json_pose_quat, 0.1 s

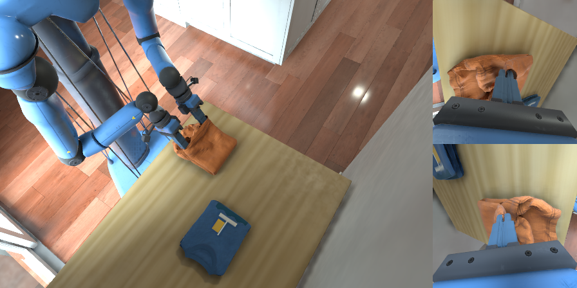R 335 -28 92, 55 -4 -83, -83 6 -55, 3. L 345 101 92, 55 -4 -83, 83 -6 55, 3. Base. Camera 757 -416 1135, -26 38 -89, 87 49 -5
{"right": {"position": [0.335, -0.028, 0.092], "rotation": [0.196, -0.654, 0.699, -0.211], "gripper": 0.003}, "left": {"position": [0.345, 0.101, 0.092], "rotation": [0.210, 0.700, 0.654, 0.197], "gripper": 0.003}, "base": [0.000, 0.000, 0.000]}

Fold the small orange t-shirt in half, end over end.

{"right": {"position": [0.324, -0.027, 0.076], "rotation": [0.202, -0.652, 0.697, -0.218], "gripper": 0.001}, "left": {"position": [0.334, 0.102, 0.077], "rotation": [0.218, 0.700, 0.649, 0.202], "gripper": 0.000}}
